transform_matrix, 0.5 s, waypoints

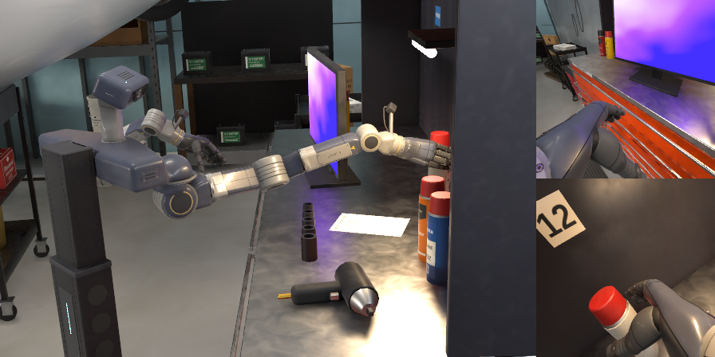R 791 -567 1251, 90 10 -41, 11 -99 0, 88, tips 15 -5 124, 21 98 126, 4 99 125, -12 99 122, -28 99 105. L 411 44 1190, 15 -59 -79, -97 -26 1, 96, tips 15 12 123, 21 -106 124, 4 -106 125, -13 -107 122, -28 -104 102. Camera -929 -1738 1822, 63 71 -30, 74 -67 -5
right matrix: 0.412 0.108 0.905 0.791 0.043 -0.994 0.099 -0.567 0.910 -0.002 -0.415 1.251; gripper: 0.088; thumb: 0.015 -0.005 0.124; index: 0.021 0.098 0.126; middle: 0.004 0.099 0.125; ring: -0.012 0.099 0.122; little: -0.028 0.099 0.105
left matrix: 0.210 -0.966 0.148 0.411 -0.766 -0.257 -0.590 0.044 0.608 0.011 -0.794 1.190; gripper: 0.096; thumb: 0.015 0.012 0.123; index: 0.021 -0.106 0.124; middle: 0.004 -0.106 0.125; ring: -0.013 -0.107 0.122; little: -0.028 -0.104 0.102

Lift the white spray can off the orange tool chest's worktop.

right matrix: 0.407 0.105 0.907 0.802 0.042 -0.994 0.097 -0.566 0.912 -0.001 -0.409 1.249; gripper: 0.072; thumb: 0.015 0.003 0.125; index: 0.021 0.093 0.126; middle: 0.004 0.091 0.125; ring: -0.012 0.091 0.122; little: -0.028 0.092 0.108
left matrix: 0.209 -0.967 0.149 0.410 -0.765 -0.256 -0.591 0.044 0.609 0.010 -0.793 1.190
